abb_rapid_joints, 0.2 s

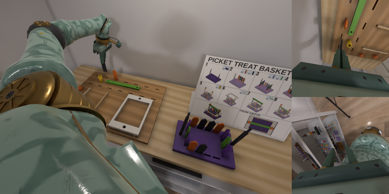R joints -2 46 -78 66 -99 -36 77, 147 -298 538, 54 37 -76, -69 -32 -65, 34. L joints 116 88 -120 59 -130 100 -113, 307 761 969, -16 21 -97, -82 -57 1, 4. Torso joints 334. Base. Head 54 47. Camera 115 65 1370, 41 55 -73, 81 -59 0
T_ROB_R: MoveAbsJ [-2.4,45.7,-78.5,66.0,-99.4,-36.4,77.3], vmax, fine, tool0;
T_ROB_R: g_MoveTo 33.8;
T_ROB_L: MoveAbsJ [115.7,87.6,-119.7,59.0,-129.6,100.0,-113.1], vmax, fine, tool0;
T_ROB_L: g_MoveTo 3.8;
Set_torso [333.9];
Set_base [0.0,0.0,0.0];
Set_head [53.8,46.7];

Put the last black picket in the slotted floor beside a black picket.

T_ROB_L: MoveAbsJ [121.9,90.8,-113.9,67.6,-143.8,115.6,-117.2], vmax, fine, tool0;
T_ROB_L: g_MoveTo 0.0;
Set_base [0.0,0.1,0.0];
